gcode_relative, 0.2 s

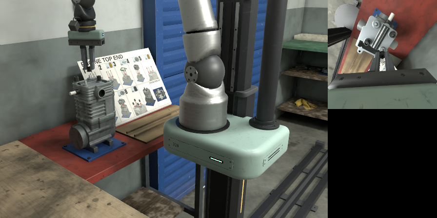R 150 -400 1030, 0 0 -100, 58 -81 0, 12. Base. Camera 806 509 1273, -71 -62 -35, -65 76 -1

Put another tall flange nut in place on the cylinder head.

G91 G1 X0.3 Y0.0 Z-3.0 A0.0 B0.0 C0.0 S0.0
